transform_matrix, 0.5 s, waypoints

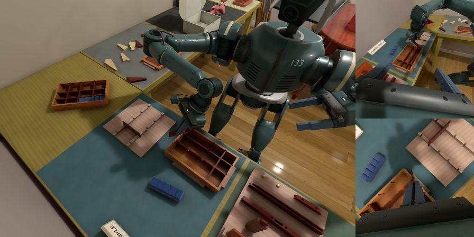R 465 -220 97, 33 -30 -89, -66 -75 1, 4. L 344 101 258, 29 -82 -50, -94 -15 -29, 110. Base. Camera 809 -58 655, -55 -27 -79, -48 88 3
right matrix: 0.671 -0.663 0.331 0.465 -0.592 -0.748 -0.299 -0.220 0.446 0.005 -0.895 0.097; gripper: 0.004
left matrix: -0.164 -0.944 0.287 0.344 -0.556 -0.152 -0.817 0.101 0.815 -0.294 -0.499 0.258; gripper: 0.110
base: 0.000 0.000 0.000

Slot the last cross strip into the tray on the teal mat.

right matrix: 0.874 -0.222 0.433 0.511 -0.198 -0.975 -0.101 -0.117 0.445 0.002 -0.896 0.086; gripper: 0.000
